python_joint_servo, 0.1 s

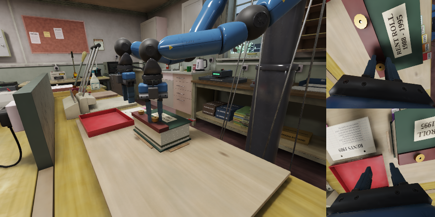R joints 9 27 74 0 -100 -9, 588 -300 156, 0 0 -100, 0 100 0, 50. L joints -31 42 42 0 -84 92, 577 -83 127, -1 0 -100, -87 49 1, 27. Torso joints 801. Base. Camera 829 364 321, -52 -80 -30, -83 55 -3
right.servo_j([0.165, 0.467, 1.283, 0.000, -1.750, -0.166])
right.gripper.move(0.050)
left.servo_j([-0.541, 0.734, 0.731, 0.001, -1.472, 1.598])
left.gripper.move(0.027)
torso.move(0.801)
base.move(0.000, 0.000, 0.000)

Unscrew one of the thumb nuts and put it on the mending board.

right.servo_j([0.166, 0.468, 1.280, 0.000, -1.749, -0.166])
left.servo_j([-0.554, 0.722, 0.757, 0.001, -1.476, 1.608])
